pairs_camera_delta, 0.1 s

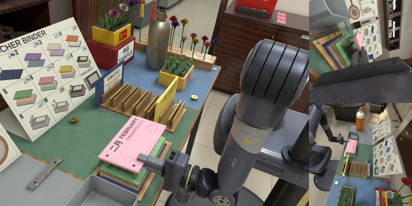R -34 155 704, -92 -27 27, 7 -82 -57, 7. Base. Camera 621, 11 -81 -58

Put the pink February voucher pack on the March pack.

position x=+3 y=-1 z=-1 rotation rx=+0.2 ry=-0.1 rz=+0.1 grip=-7 | base forward=+0 left=+0 turn_left=+0.0
